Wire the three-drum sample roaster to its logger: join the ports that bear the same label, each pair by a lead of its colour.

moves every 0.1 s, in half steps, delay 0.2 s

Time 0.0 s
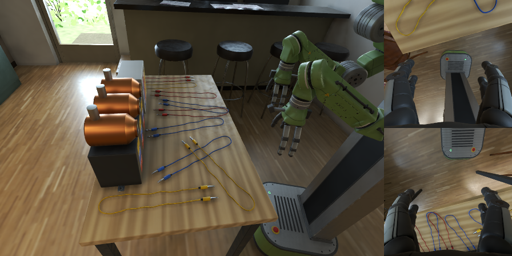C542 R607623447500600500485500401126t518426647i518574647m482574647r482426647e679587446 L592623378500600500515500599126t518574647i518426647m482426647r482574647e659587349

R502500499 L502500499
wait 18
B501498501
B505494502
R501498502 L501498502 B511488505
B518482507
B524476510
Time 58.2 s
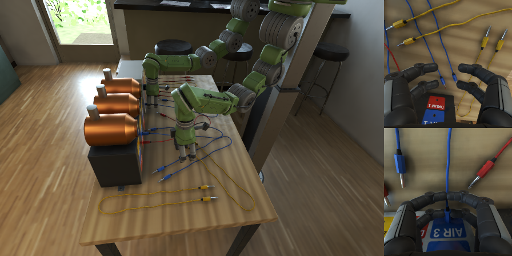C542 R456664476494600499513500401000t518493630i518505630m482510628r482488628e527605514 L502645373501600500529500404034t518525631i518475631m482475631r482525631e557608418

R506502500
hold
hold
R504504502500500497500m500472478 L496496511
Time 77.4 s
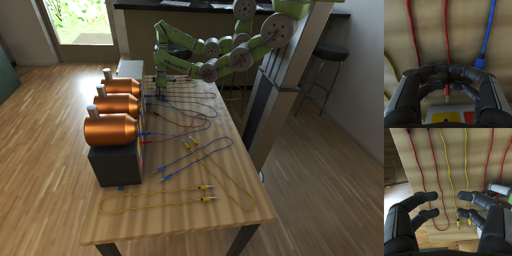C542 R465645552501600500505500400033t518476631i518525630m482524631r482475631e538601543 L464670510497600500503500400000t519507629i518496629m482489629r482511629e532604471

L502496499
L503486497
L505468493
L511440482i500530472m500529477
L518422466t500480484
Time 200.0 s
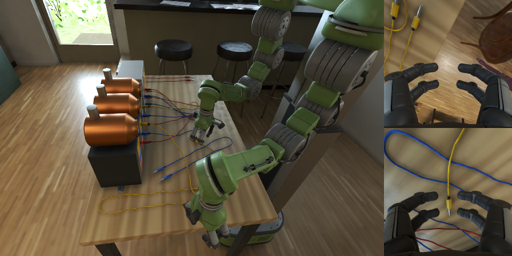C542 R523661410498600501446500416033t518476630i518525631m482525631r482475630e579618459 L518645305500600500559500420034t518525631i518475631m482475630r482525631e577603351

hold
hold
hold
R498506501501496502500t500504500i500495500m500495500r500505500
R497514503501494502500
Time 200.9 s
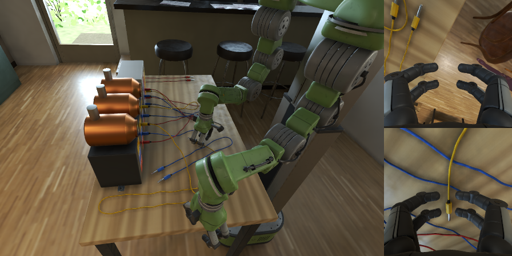C542 R522665410497600502449500414025t518479630i518520631m482520631r482480630e579620460 L518645305500600500559500420034t518524631i518475631m482475630r482525631e577603351

R501518502498498501500t500503500i500495500m500495500r500505500
R501510502t500504500i500495500m500495500r500505500
Rt500504500i500496501m500495500r500505500
Rt500504500i500501501m500498500r500499500
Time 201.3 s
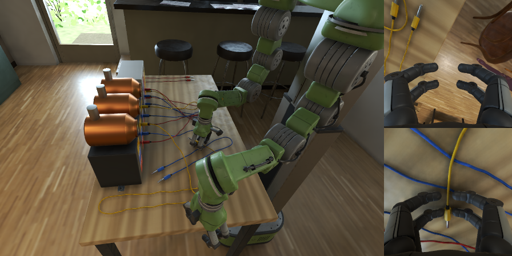C542 R521670409496600501452500412016t518483631i518514630m482514631r482486630e579621460 L518645305500600500559500420034t518524631i518475631m482475630r482525631e577603351

R504506505502500499500t500504500m500500499r500499500
Rt500504500
Rt500504500
Rt500504500
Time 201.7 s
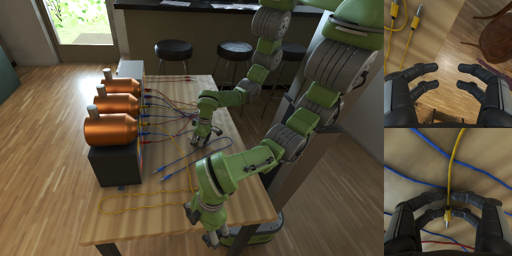C542 R521670409497600501452499413011t518487631i518514629m482513631r482486631e579621460 L518645305500600500559500420034t518524631i518475631m482475630r482525631e577603351

Rt500504500
Rt500504500
Rt500504500
Rt500503500
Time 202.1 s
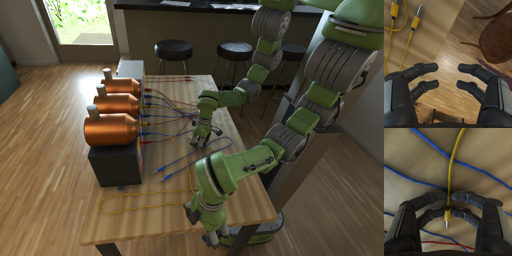C542 R521670409497600501452500413005t518493631i518514629m482513630r482486631e579621460 L518645305500600500559500420034t518524631i518475631m482475630r482525631e577603351

Rt500504500
hold
Rt500504500
Rt500504496i500493497m500492496r500509495
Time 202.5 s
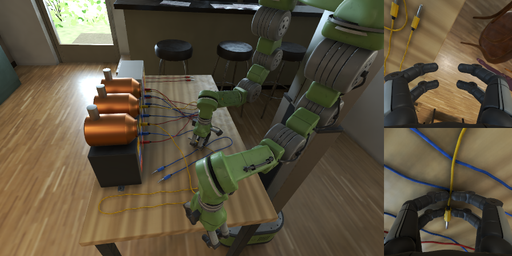C542 R521670409497600501452500413002t518496631i518514629m482513630r482486631e579621460 L518645305500600500559500420034t518525631i518475631m482475630r482525631e577603351

Rt500512489i500481489m500479487r500522486
Rt500518483i500471479m500470477r500530476
Rt500519482i500471478m500470475r500530475
Rt501518483i500471479m500470476r500530476
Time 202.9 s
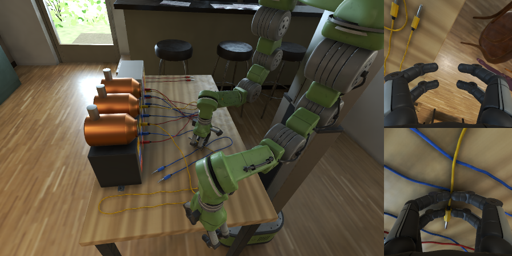C542 R521670409497600501452500413000t518499630i518513628m482512629r482488630e579621460 L518645305500600500559500420034t518524631i518475631m482475630r482525631e577603351

Rt501518484i500473480
R503502503
Ri500472479
hold
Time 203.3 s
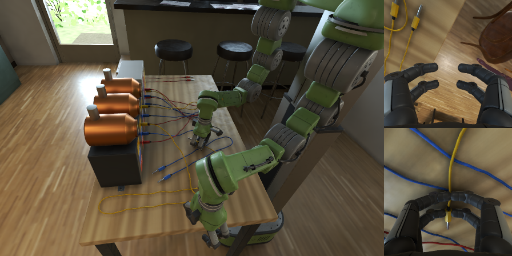C542 R522670410497600502452500412000t518500629i518511628m482512629r482489629e579621460 L518645305500600500559500420034t518525631i518475631m482475630r482525631e577603351

hold
R503494503
R503484503
R503476503
R501472502
R501478502r500530476
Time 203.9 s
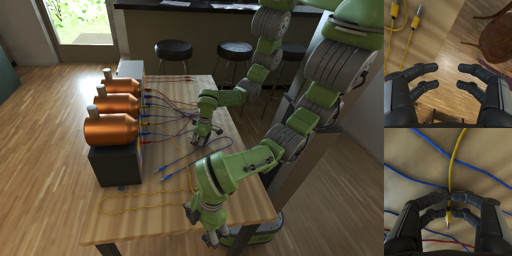C542 R522667410497600502452500412000t518500629i518511628m482512629r482489629e579621460 L518645305500600500559500420034t518524631i518475631m482475630r482525631e577603351

R501488502
Rm500469476
hold
hold
